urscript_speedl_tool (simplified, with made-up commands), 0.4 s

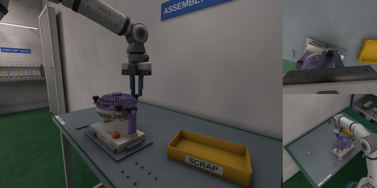R -19 106 558, 0 100 -1, 93 0 -37, 21. Base. Camera 275, 0 19 98, 100 -1 0

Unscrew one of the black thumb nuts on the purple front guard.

speedl(in_tool([0.001, 0.002, -0.001, -0.02, 0.00, 0.49]), a=5)
rq_move(172)
set_base([0.000, 0.000, 0.000])
